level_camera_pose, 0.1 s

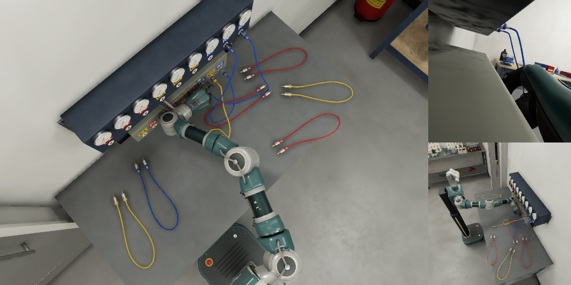R -41 1146 493, 30 68 67, 74 -61 29, 29, tips 11 23 124, 25 66 125, 7 68 125, -10 41 58, -22 40 54. Base. Camera 1322, 0 97 22, 100 0 0
R490787373530568567574439529029t500500500i500500500m500500500r500500500l500500500 B500500500

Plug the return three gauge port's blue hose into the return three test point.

R493787371510558581579446529027t503502500i499501500m500499500r500500502l501499504 B500500499
